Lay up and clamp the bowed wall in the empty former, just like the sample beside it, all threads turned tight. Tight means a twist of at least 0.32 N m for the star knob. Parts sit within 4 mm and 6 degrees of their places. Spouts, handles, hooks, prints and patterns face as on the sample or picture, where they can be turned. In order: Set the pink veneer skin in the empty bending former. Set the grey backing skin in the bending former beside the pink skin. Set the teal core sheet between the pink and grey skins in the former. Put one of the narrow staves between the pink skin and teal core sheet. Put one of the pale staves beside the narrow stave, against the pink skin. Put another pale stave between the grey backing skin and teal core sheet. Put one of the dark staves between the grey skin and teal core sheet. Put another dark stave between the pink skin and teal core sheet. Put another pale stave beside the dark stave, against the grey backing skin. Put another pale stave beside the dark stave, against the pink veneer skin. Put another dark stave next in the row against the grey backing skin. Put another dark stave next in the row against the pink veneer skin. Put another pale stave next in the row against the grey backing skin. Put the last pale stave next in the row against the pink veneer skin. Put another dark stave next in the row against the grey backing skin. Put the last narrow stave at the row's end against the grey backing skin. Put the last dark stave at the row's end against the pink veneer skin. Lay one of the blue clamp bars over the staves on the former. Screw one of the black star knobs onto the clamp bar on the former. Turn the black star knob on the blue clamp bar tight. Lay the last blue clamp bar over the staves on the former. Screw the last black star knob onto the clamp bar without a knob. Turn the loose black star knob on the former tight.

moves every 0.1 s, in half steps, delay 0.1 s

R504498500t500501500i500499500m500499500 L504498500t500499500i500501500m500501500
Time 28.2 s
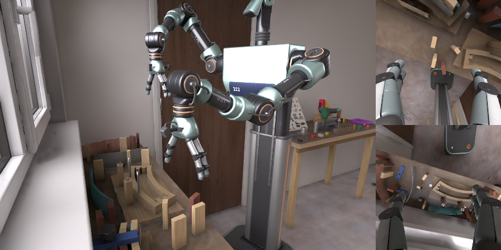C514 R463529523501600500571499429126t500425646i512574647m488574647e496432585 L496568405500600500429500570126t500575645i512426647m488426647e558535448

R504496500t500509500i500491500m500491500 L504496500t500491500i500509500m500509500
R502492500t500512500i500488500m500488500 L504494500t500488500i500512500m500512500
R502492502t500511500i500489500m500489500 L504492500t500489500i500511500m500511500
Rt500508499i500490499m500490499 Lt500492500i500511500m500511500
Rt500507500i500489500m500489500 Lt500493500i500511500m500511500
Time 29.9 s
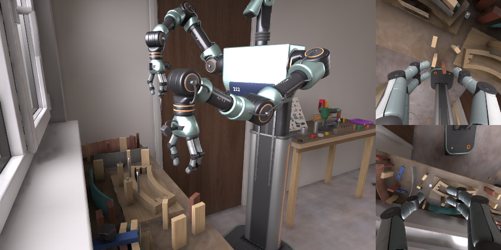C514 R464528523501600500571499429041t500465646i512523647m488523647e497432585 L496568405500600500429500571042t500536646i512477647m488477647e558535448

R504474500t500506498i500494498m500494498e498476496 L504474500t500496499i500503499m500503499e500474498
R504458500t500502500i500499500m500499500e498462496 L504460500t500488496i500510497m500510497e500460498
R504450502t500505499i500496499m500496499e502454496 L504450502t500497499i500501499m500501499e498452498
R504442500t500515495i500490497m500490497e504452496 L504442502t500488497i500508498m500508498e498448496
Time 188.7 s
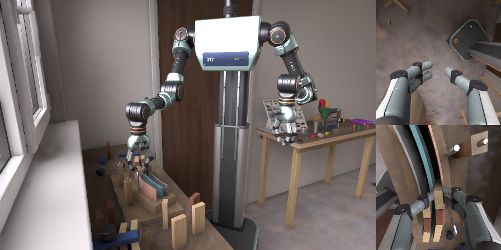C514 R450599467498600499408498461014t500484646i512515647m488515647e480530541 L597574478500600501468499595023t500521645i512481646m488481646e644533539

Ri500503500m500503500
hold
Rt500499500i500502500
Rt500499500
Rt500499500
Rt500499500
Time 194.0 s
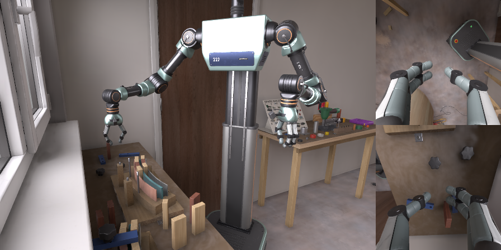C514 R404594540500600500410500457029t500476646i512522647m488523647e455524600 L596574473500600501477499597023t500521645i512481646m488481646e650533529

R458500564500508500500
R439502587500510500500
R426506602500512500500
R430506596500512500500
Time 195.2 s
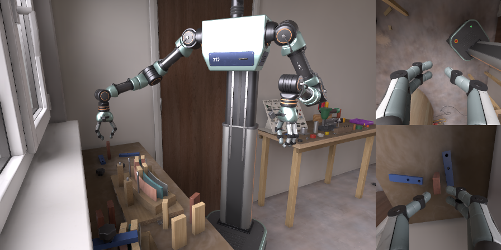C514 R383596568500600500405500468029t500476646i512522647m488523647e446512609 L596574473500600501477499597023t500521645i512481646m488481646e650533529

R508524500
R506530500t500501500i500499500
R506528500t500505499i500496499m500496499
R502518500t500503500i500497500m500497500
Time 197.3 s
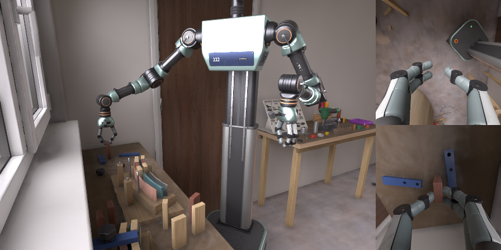C514 R384603567500600500405500468011t500485645i512514647m488514647e448516605 L596574473500600501477499597023t500521645i512481646m488481646e650533529

R517460479500480502500
R530462462500466500500
R548460439500442500500
R561460421500426500500
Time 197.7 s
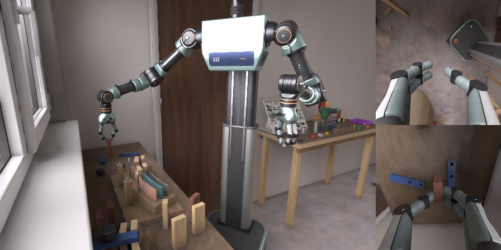C514 R388596562499600500413500452011t500485645i512514647m488514646e448515609 L596574473500600500477499597023t500521645i512481646m488481646e650533529

R569460410500416500500
R572458406498414500500
R572458404498412500500
R570458406500412500500
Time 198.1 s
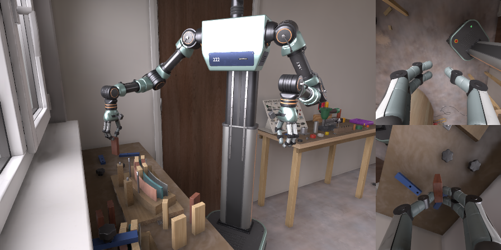C514 R402588543499600499455499411011t500485645i512514647m488514646e451519606 L596574473500600501477499597023t500521645i512481646m488481646e650533529

R570458406500412500500
R570458406500414500500
R572460406500412498500
R569460408500414498500
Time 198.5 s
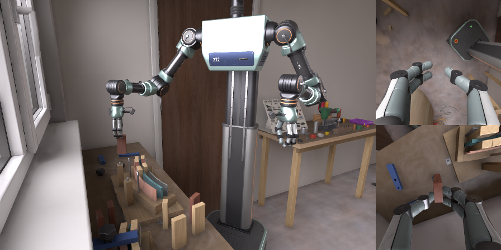C514 R416580524500600498515499401011t500485645i512514647m488514646e458527594 L596574473500600501477499597023t500521645i512481646m488481646e650533529

R569460408500414500500
R570460406500412500500
R572468404500410498500
R572478404500410498500
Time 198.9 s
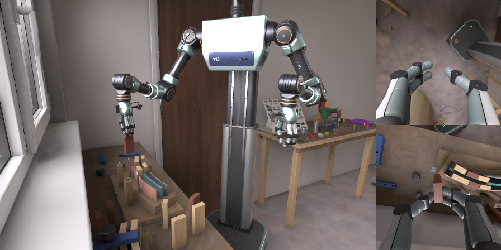C514 R430573504501600499570498428011t500485645i512514647m488514646e467532574 L596574473500600501477499597023t500521645i512481646m488481646e650533529

R572490404498410498500
R572496402498408500500
R572498402500406500500
R570498406500410500500
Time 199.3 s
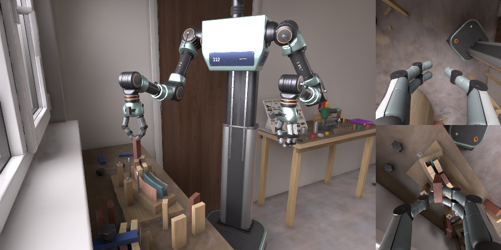C514 R445571484503600500599497485011t500485645i512514647m488514646e480531554 L596574473500600501477499597023t500521645i512481646m488481646e650533529

R563500416500418500500
R554502429498430500500
R539508452498452500500
R524512471498470500500
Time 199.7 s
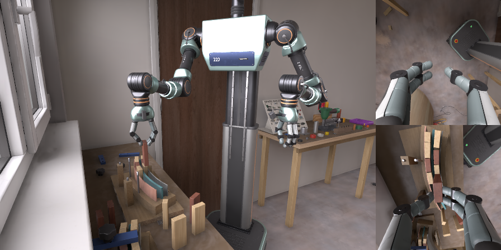C514 R458572467503600501592497538011t500485645i512514647m488514646e489524539 L597574473500600501477499597023t500521645i512481646m488481646e650533529

R509510490500486500500
hold
hold
hold
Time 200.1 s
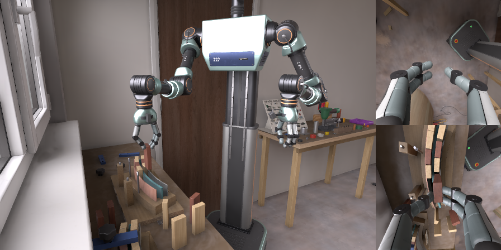C514 R460573464503600502588497547011t500485645i512514647m488514646e490522536 L597574473500600501477499597023t500521645i512481646m488481646e651533529

R500498502
hold
R500500502
R500502504500502502500
R500506504
R500508502
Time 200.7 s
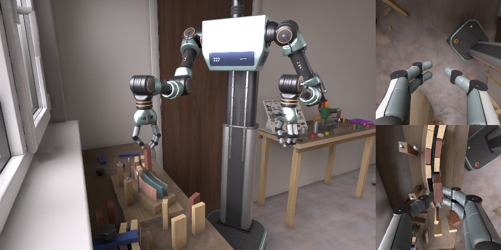C514 R459574464502600502589497546011t500485645i512514647m488514646e491522536 L597574473500600501477499597023t500521645i512481646m488481646e651533529

R500510502
R500510502
R500510504
R500510504
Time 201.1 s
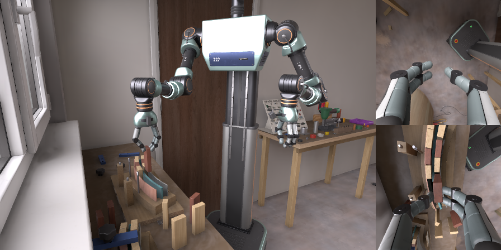C514 R460576464502600502589498546011t500485645i512514647m488514646e491522536 L597574473500600501477499597023t500521645i512481646m488481646e650533529

R500510504
R500510502
R500510502
R500510502
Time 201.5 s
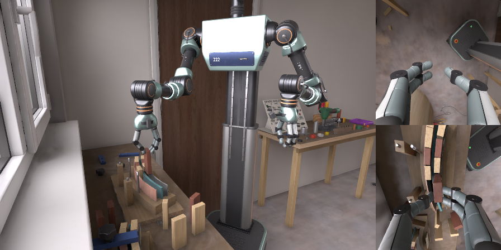C514 R459579464502600502589498546011t500485645i512514647m488514646e491522536 L597574473500600501477499597023t500521645i512481646m488481646e650533529

hold
hold
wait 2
R500498504
R500498506
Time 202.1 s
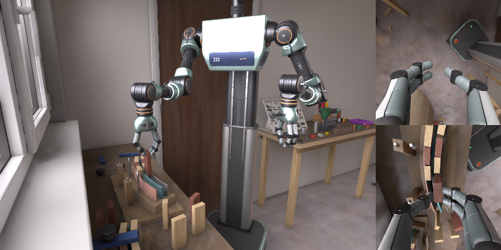C514 R459580464502600502589498546011t500485645i512514647m488514646e490522536 L597574473500600501477499597023t500521645i512481646m488481646e650533529

R498498506
hold
hold
hold
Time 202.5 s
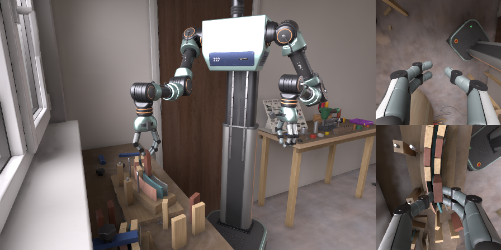C514 R459580465502600502589498546011t500485645i512514647m488514646e490523537 L597574473500600501477499597023t500521645i512481646m488481646e650533529

R500506502
R500520504
R500540504
R500558506
R500566504
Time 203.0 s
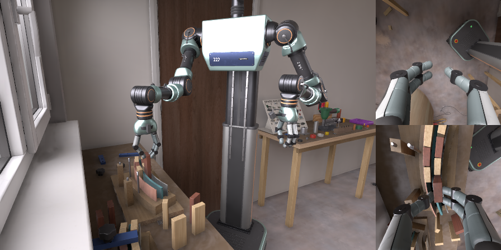C514 R459585465502600502589498546011t500485645i512514647m488514646e490523537 L597574473500600501477499597023t500521645i512481646m488481646e650533529

R498564504
R498548504
R500528504
R502512504
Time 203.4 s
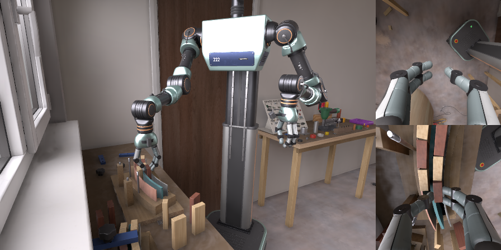C514 R459598465502600502589497546011t500485645i512514647m488514646e488521536 L596574473500600501477499597023t500521645i512481646m488481646e650533529

R500502504
R500500504
hold
Rt500513494i500490496m500491497
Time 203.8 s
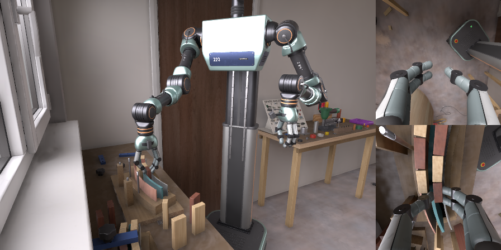C514 R459599465502600502589498546011t500486645i512514646m488514646e488521536 L597574473500600501477499597023t500521645i512481646m488481646e650533529

Rt500505498i500496499m500497499
Rt500499500i500501500m500501500
Rt500498500i500502500m500502500
Rt500497500i500503500m500503500
Rt500497500i500503500m500503500
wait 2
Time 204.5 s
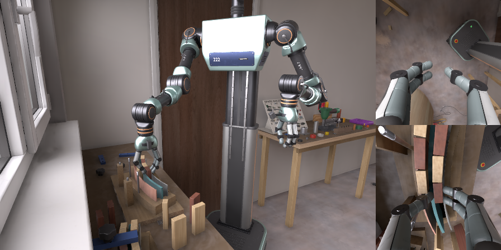C514 R459600465502600502589498546018t500482645i512517647m488517647e488521535 L597574473500600501477499597023t500521645i512481646m488481646e650533529

hold
hold
R500482502t500496500i500504500m500504500
R498466504
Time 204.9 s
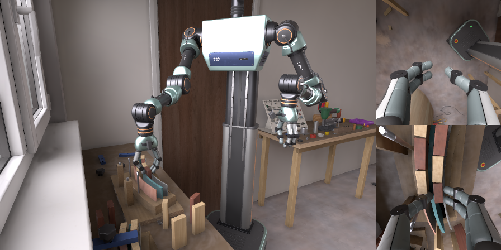C514 R459599465502600502589498546021t500481645i512519647m488519647e488521536 L597574473500600501477499597023t500521645i512481646m488481646e650533529

R491454510500502502500t500496500
R481450521500504500500
R458456540498508500500
R432468558500510500500
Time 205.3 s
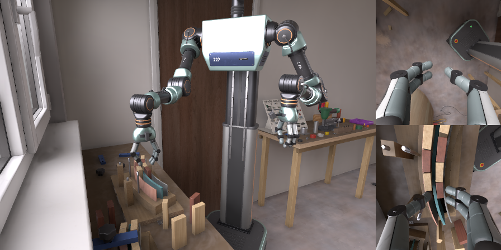C514 R456590468501600501590498544029t500477645i512522647m488522647e489524538 L597574473500600501477499597023t500521645i512481646m488481646e650533529

R411478577500514500500
R395482588500516500500
R390490596498518500500
R392490592498516502500
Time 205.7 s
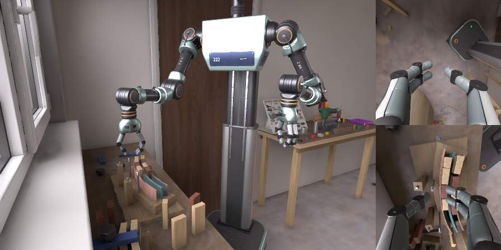C514 R437586483501600501594499535029t500476645i512522647m488522647e479528549 L596574473500600501477499597023t500521645i512481646m488481646e651533529

R399492588500516502500
R409494579500514500500
R437496556500510500500
R460496536500508500500
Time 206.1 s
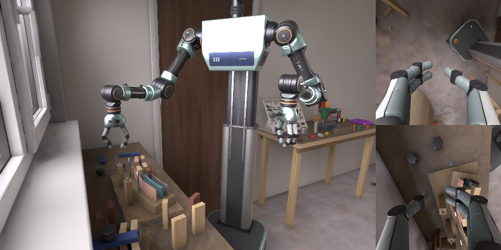C514 R417585500501600500597499524029t500476645i512522647m488522647e466527562 L596574473500600501477499597023t500521645i512481646m488481646e651533529

R483496517
hold
hold
hold
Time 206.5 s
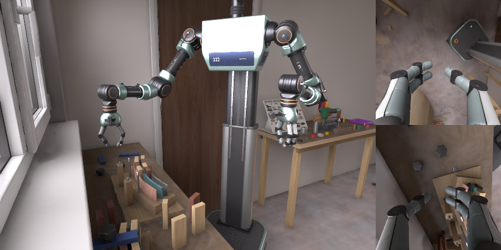C514 R413585503501600500598499522029t500476645i512522647m488522647e462526566 L596574473500600501477499597023t500521645i512481646m488481646e650533529

hold
hold
B502501504
B509504515
B519509531
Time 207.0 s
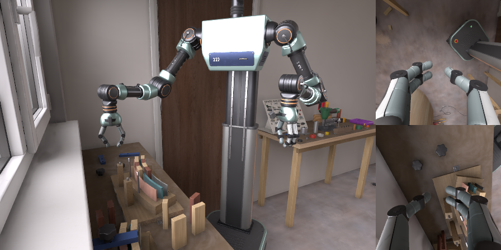C514 R414585502501600500597499523029t500476645i512522647m488522647e462526565 L597574473500600500477500597023t500521645i512481646m488481646e651533529

B530514548
B537518560
B542521569
B545523574
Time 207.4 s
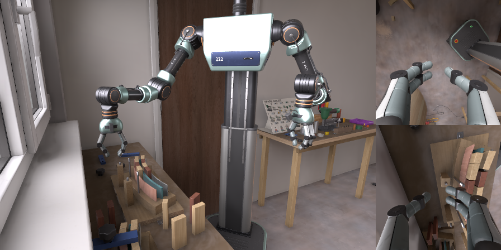C514 R425585467501600500593499536029t500476645i512522647m488522647e464526541 L611574465500600500463500593023t500521645i512481646m488481646e655533527

B543522572
B540520567
B533517557
B526513544
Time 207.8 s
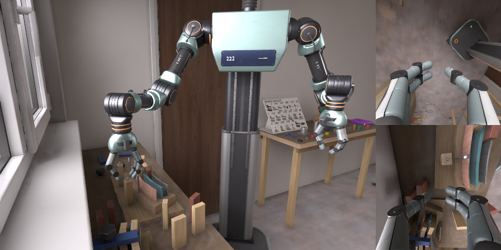C514 R451585420501600501584499554029t500476645i512522647m488522647e473526500 L633574455499600501445499584023t500521645i512481646m488481646e664533527

B517508529
B507503513
hold
hold
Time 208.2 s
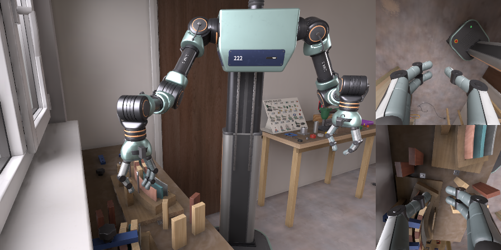C514 R462585406500600501580499560029t500476645i512522647m488522647e480526484 L641574453499600501440499580023t500521645i512481646m488481646e668533527

hold
hold
hold
hold
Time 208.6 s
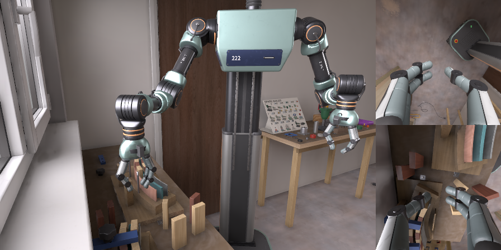C514 R461585407501600500580499560029t500476645i512522647m488522647e480526484 L640574455500600500440499580023t500521645i512481646m488481646e667533527

hold
hold
hold
R498498504
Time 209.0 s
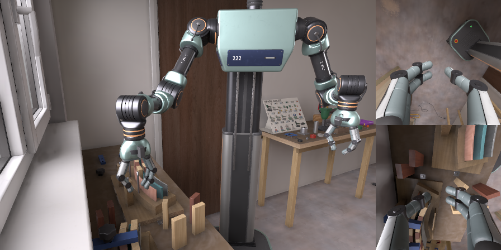C514 R461585407501600500580499560029t500476645i512522647m488522647e480526484 L640574454499600500440499580023t500521645i512481646m488481646e667533527

R490504505500502500500
R473510508500506500500
R447522517500512500500
R422532526500518500500
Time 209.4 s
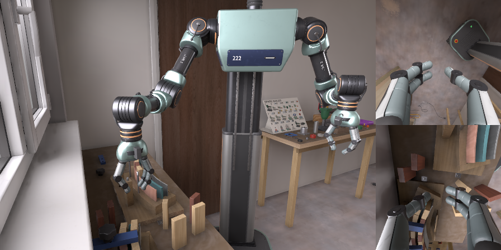C514 R458587408501600501582499558029t500476645i512522647m488522647e479526484 L640574454499600500440499580023t500521645i512481646m488481646e667533527

R410536531500520500500
R412536531500520500500
R434526524498516500500
R459516516498510500500
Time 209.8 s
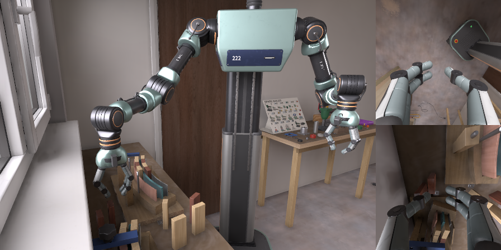C514 R440594413501600501589499546029t500476645i512522647m488522647e471522485 L640574454500600500440499580023t500521645i512481646m488481646e667533527

R484504507
hold
R502496502500500502500
R500498502
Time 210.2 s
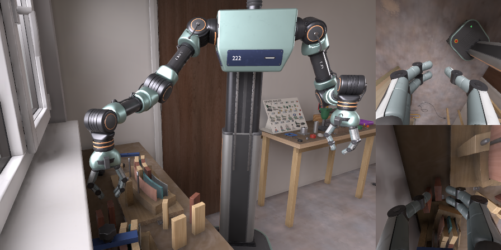C514 R436596414501600500590499543029t500476645i512522647m488522647e469520485 L640574454499600500440499580023t500521645i512481646m488481646e667533527

hold
hold
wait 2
R504496502
R504496500
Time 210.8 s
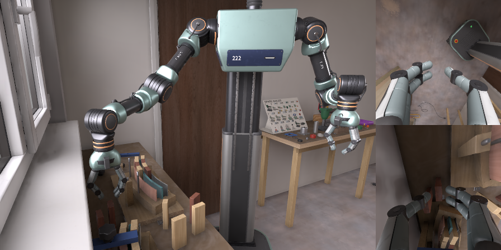C514 R436596414501600500590499543029t500476645i512522647m488522647e469520485 L640574454499600500440499580023t500521645i512481646m488481646e667533527

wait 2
R502498502
hold
R502502502
R502506504
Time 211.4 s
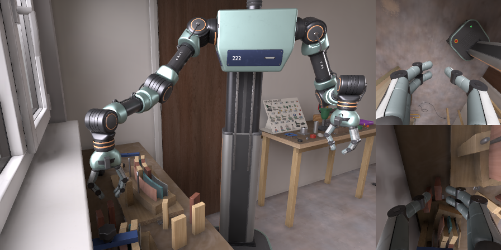C514 R437596414501600500590499543029t500476645i512522647m488522647e469520485 L640574454499600500440499580023t500521645i512481646m488481646e667533527

R502516502
R502530502
R502534502t500502499i500498499m500498499
R500526504t500507498i500494498m500494498
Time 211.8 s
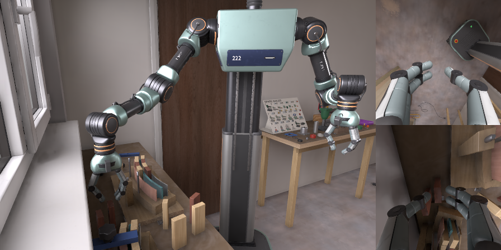C514 R437599414501600500590499543029t500476645i512522647m488522647e470520483 L640574454499600500440499580023t500521645i512481646m488481646e667533527

R500512502t500502499i500498499m500498499
Rt500507498i500494498m500494498
Rt500499501i500501501m500501501
Rt500503500i500498500m500498500
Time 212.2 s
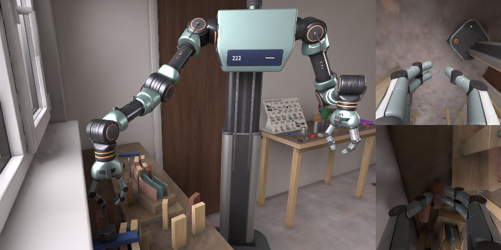C514 R437603414501600500590499543021t500481644i512518645m488519645e471519481 L640574454499600500440499580023t500521645i512481646m488481646e667533527

Rt500499502i500500502m500500502
Rt500502501i500497501m500497501
Rt500502501i500497501m500497501
Rt500504500i500495500m500495500
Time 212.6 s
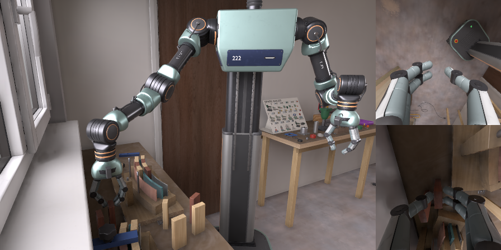C514 R437603414501600500590499543018t500482645i512517647m488517647e471519481 L640574454500600500440499580023t500521645i512481646m488481646e667533527

Rt500504500i500494500m500495500
Rt500501500i500499500m500499500
Rt500507497i500495497m500495497
Rt500514494i500490496m500490496
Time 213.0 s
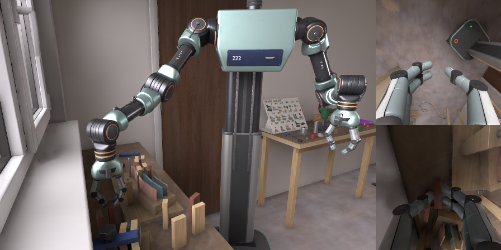C514 R437603414501600500590499543014t500483646i512515647m488515647e471519481 L640574454499600500440499580023t500521645i512481646m488481646e667533527

Rt500518492i500487494m500487494
Rt500516493
Rt500516493i500487495m500487495
hold
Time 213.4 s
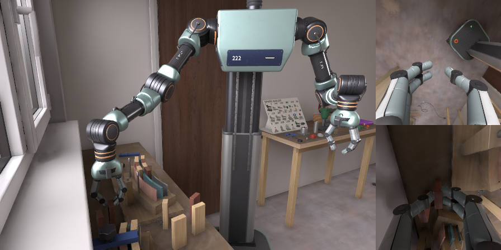C514 R437603414501600500590499543011t500485645i512514646m488514646e471519481 L640574454499600500440499580023t500521645i512481646m488481646e667533527

hold
R502482504500504500500
R502466506500510500500
R503450514500526500500
R509442525500542500500
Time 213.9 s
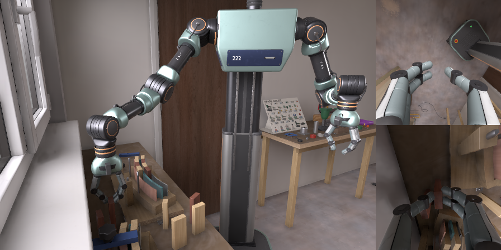C514 R437599415501600500592499539011t500485645i512514646m488514646e471520483 L640574454499600500440499580023t500521645i512481646m488481646e667533527

R514434535500562500500
R518430541500576498500
R520426543498584498500
R520426543498586498500
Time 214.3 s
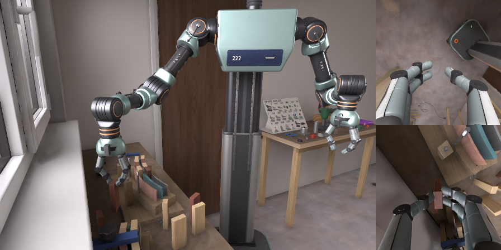C514 R440586422501600500600499494011t500485645i512514646m488514646e465523495 L640574454499600500440499580023t500521645i512481646m488481646e667533527

R520428543500588498500
R520432543500588498500
R519442545500592498500
R521456545500594498500
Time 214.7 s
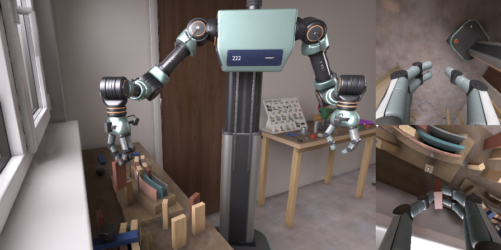C514 R444572430501600499578499437011t500485645i512514646m488514646e457520508 L640574454500600500440499580023t500521645i512481646m488481646e667533527

R521466547498596498500
R521472547498594500500
R521482547498594500500
R521490547500596498500
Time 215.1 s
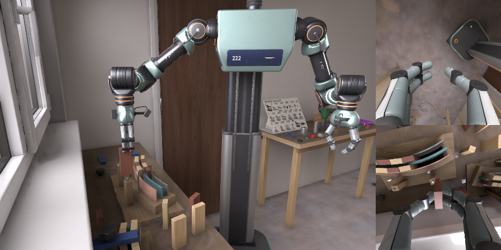C514 R448566440499600498522498403011t500485645i512514646m488514646e448513519 L640574454500600500440499580023t500521645i512481646m488481646e667533527

R521494545498594498500
R521496547498596498500
R521498547498594500500
R519500545500592500500
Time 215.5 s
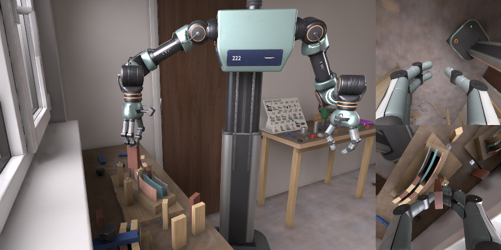C514 R452565449498600497457497410011t500485645i512514646m488514646e440501528 L640574454500600500440499580023t500521645i512481646m488481646e667533527

R518512539500580500500
R516526531500564498500
R511536523498546498500
R507536514498528500500
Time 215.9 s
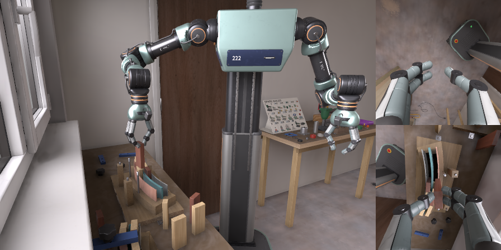C514 R455569456498600499418497443011t500485645i512514646m488514646e436491531 L640574454499600500440499580023t500521645i512481646m488481646e667533527

R504524508500512500500
R504510504
hold
R500498502500500502500
